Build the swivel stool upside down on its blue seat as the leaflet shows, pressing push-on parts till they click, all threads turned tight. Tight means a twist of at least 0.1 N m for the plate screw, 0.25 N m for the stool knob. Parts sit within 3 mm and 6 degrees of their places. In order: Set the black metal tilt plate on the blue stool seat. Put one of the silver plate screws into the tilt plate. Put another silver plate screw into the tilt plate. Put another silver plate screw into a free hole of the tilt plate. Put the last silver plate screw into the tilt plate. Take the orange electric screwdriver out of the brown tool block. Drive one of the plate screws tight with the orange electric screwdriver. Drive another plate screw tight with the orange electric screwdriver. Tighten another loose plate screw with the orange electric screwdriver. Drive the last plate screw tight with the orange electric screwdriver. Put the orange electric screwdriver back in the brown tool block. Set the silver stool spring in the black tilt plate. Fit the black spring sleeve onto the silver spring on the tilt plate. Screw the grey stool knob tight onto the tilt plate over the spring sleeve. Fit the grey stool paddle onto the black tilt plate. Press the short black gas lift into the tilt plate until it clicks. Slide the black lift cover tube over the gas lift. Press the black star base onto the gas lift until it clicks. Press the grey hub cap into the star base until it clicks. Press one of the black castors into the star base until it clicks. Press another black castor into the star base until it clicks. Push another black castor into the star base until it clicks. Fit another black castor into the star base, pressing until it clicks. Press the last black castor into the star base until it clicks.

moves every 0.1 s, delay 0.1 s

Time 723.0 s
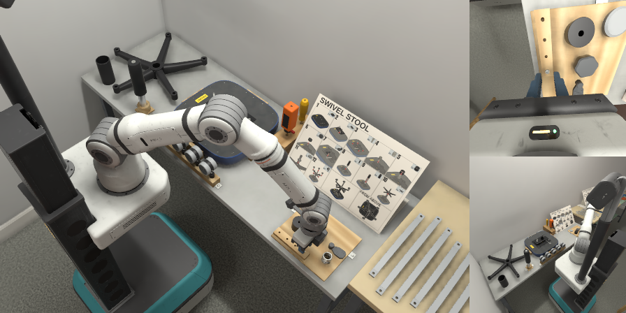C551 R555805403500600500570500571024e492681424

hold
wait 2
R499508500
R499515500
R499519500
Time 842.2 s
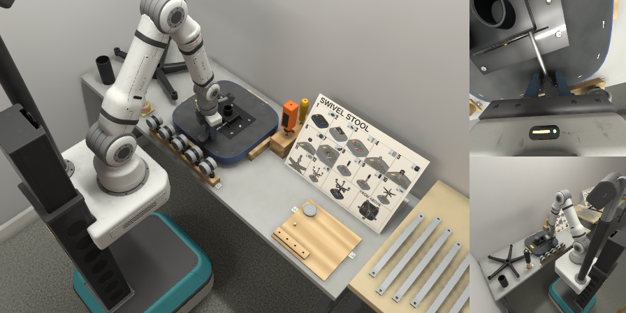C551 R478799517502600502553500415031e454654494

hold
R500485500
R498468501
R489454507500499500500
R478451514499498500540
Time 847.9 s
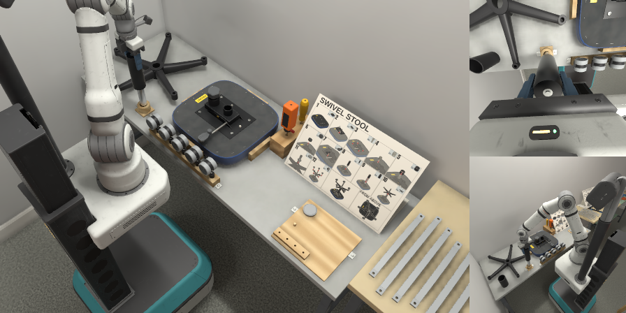C551 R407755566500600500571500430048e409642492

R556461484
R562465480
R563467478
R562467476
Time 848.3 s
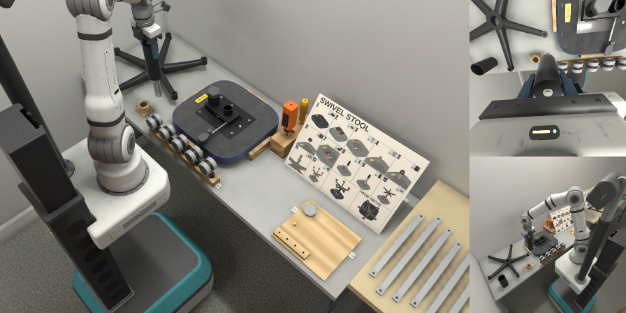C551 R431738559500600500571500430048e416637477

R563468476
R565472477
R568478480
R570484483
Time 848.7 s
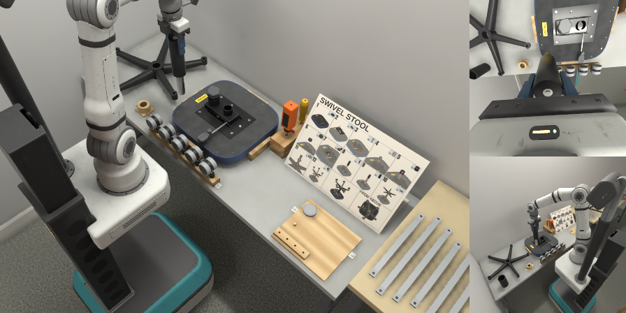C551 R453728550500600500571500430048e419635471

R571491486
R569503488
R563513491
R544521493
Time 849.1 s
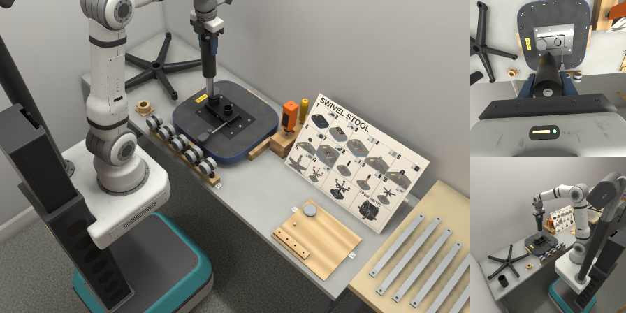C551 R480725544500600500571500430048e428637474

R524523496
R509519498
R503513500
R501505500
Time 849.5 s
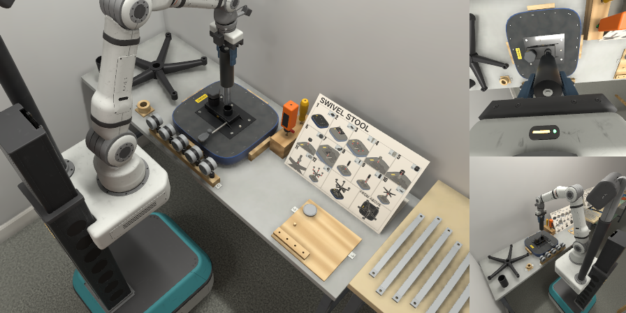C551 R493734542500600500571500430048e436640479

hold
hold
hold
R500498500
hold
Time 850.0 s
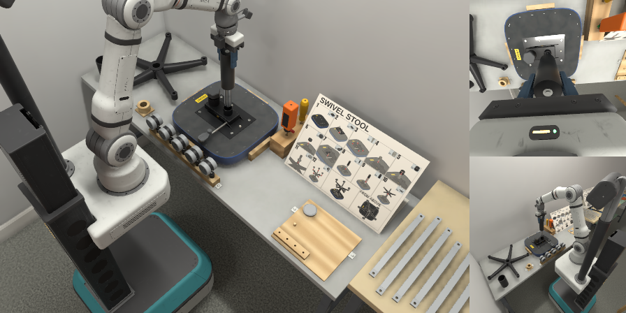C551 R493736543501600500571500430048e436640479

hold
R500499499
R499501499
R499503498
R499503499
R499503499
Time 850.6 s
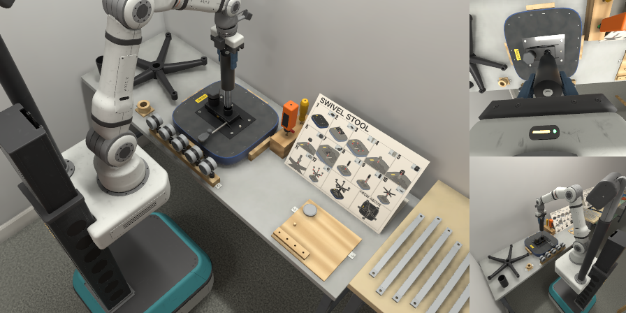C551 R493737542501600500571500430048e436641480

R499503500
R499504499
R500504499
R500504499
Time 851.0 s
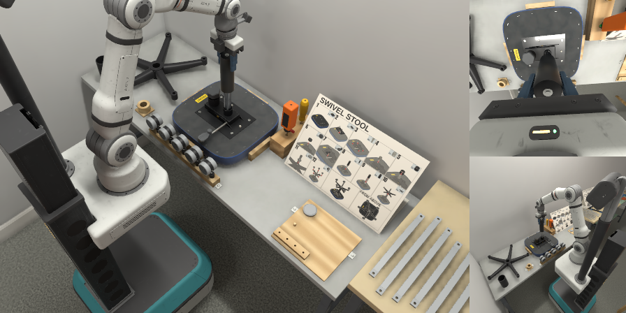C551 R493740542501600500571500430048e437641480

R500503500
R499503500
R499503500
R499504499
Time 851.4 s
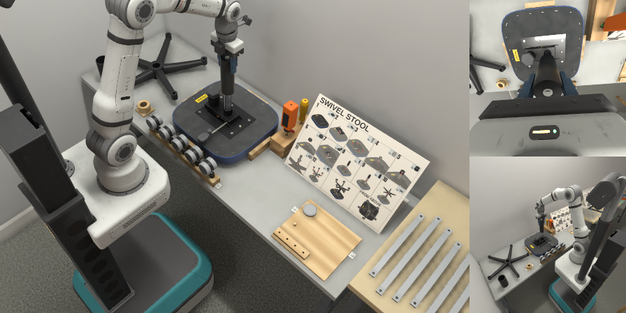C551 R493742542501600500571500430048e438641481

R500503499
R500503499
R500503500
R499504500
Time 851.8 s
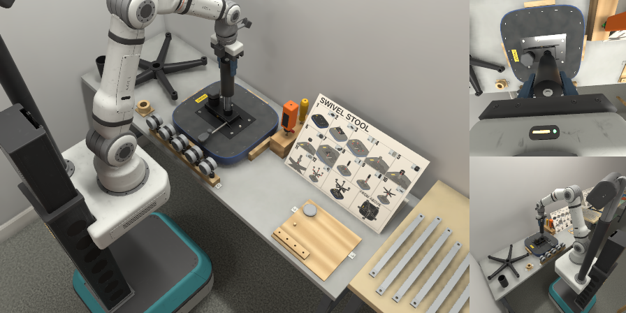C551 R493745542501600500571500430048e438642482

R499504500
R500504499
R500504499
R500506500
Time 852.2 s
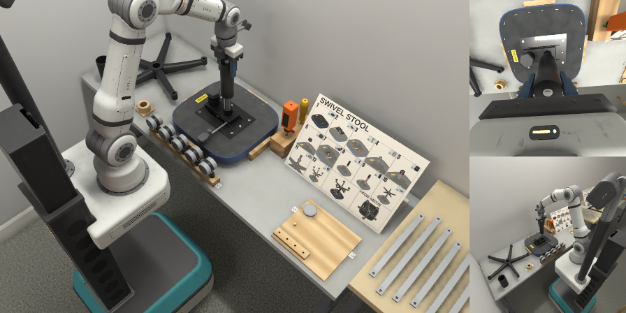C551 R493746542501600500571500430048e439642483

R500509500
R500511500
R500514499
R499515500
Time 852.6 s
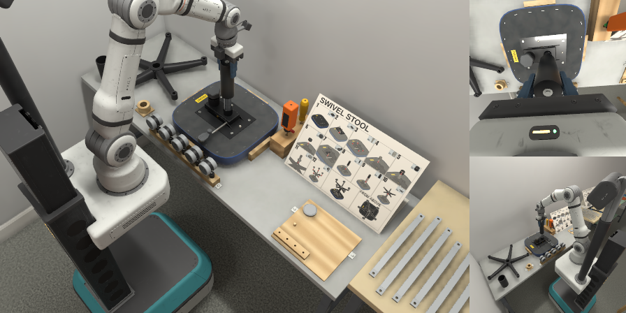C551 R493746542501600501571500430048e439642483

R501499501
R500498501
hold
hold
